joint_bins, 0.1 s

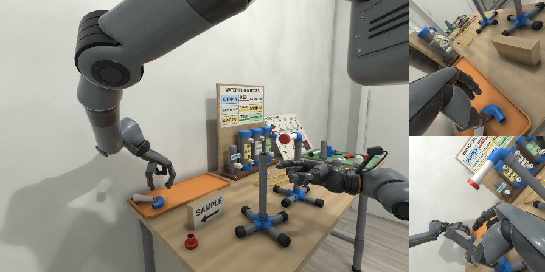R joints -8 26 -61 100 -2 16 97, 328 128 162, -17 99 -1, 99 17 -1, 24, tips 17 18 124, 26 74 125, 6 44 74, -13 40 67. L joints 16 72 -47 53 -45 58 72, 467 512 80, -1 7 -100, -49 87 7, 38, tips 17 -20 123, 26 -74 125, 6 -74 124, -13 -40 66. Torso joints 754. Camera -173 343 351, 99 1 -16, 1 -100 -4

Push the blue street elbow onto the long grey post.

128 128 128 128 128 128 128 66 128 128 128 128 128 128 128 128 128 128 128 128 129 127 128 126 127 128 127 101 128 128 128 128 128 128 128 128 128 128 128 128 128
